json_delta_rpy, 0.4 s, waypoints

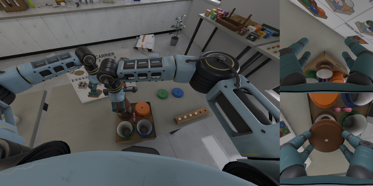R 346 132 186, 0 -1 -100, -98 -19 0, 66, tips 19 -41 131, 19 42 131, -19 41 131, -19 -40 131. L 463 280 152, 0 0 -100, 83 -55 0, 79, tips 19 48 131, 19 -47 131, -19 -48 131, -19 48 131. Base. Head 6 56. Camera 124 10 632, 55 5 -83, 10 -100 0

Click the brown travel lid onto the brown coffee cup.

{"right": {"position": {"x": -1.6, "y": 8.5, "z": -9.8}, "rotation": {"roll": 0.6, "pitch": -0.4, "yaw": -0.8}, "grip": 0.46, "thumb": {"thumb_x": -0.2, "thumb_y": 7.4, "thumb_z": -0.8}, "index": {"index_x": 0.0, "index_y": -12.1, "index_z": -0.9}, "middle": {"middle_x": 0.0, "middle_y": -12.2, "middle_z": -0.9}, "ring": {"ring_x": 0.0, "ring_y": 11.3, "ring_z": -0.8}}, "left": {"position": {"x": 0.3, "y": -0.9, "z": 0.1}, "thumb": {"thumb_x": 0.0, "thumb_y": -0.2, "thumb_z": 0.0}, "index": {"index_x": 0.0, "index_y": -0.9, "index_z": -0.1}, "middle": {"middle_x": 0.0, "middle_y": -1.1, "middle_z": -0.1}, "ring": {"ring_x": 0.0, "ring_y": -0.3, "ring_z": 0.0}}, "base": {"forward": -0.3, "left": 0.1, "turn_left": 0.0}}
